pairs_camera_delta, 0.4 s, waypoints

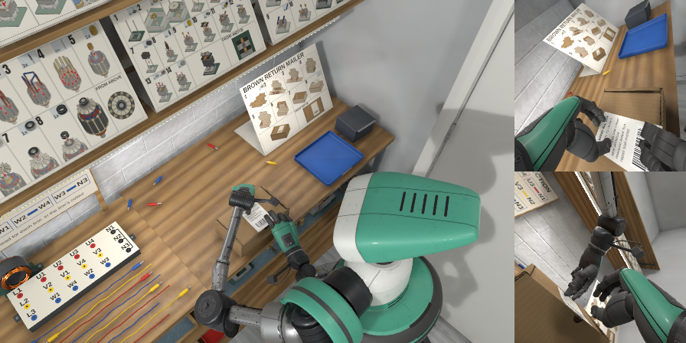R 44 162 1512, -31 -41 85, -30 -81 -50, 13, tips 15 32 125, 24 61 125, 6 60 125, -10 41 66, -22 39 59. L -30 122 1575, -1 60 80, -5 80 -60, 30, tips 16 -24 124, 24 -70 125, 6 -69 124, -10 -40 64, -21 -39 58. Base. Camera 1410, 1 -61 -79

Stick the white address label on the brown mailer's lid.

R: position x=+66 y=-75 z=+29 rotation rx=-8.6 ry=-2.6 rz=-5.9 grip=-1 thumb thumb_x=+0 thumb_y=-1 thumb_z=+0 index index_x=+0 index_y=+0 index_z=+0 middle middle_x=+0 middle_y=+0 middle_z=+0 ring ring_x=+0 ring_y=+0 ring_z=+0 little little_x=+0 little_y=+0 little_z=-1 | L: position x=+9 y=+2 z=-20 rotation rx=-0.9 ry=-0.7 rz=-1.1 grip=+4 thumb thumb_x=-1 thumb_y=+2 thumb_z=+1 index index_x=+0 index_y=-1 index_z=+1 middle middle_x=+0 middle_y=-3 middle_z=+1 ring ring_x=+0 ring_y=+0 ring_z=+1 little little_x=+0 little_y=+0 little_z=+2 | base forward=+0 left=+0 turn_left=+0.0
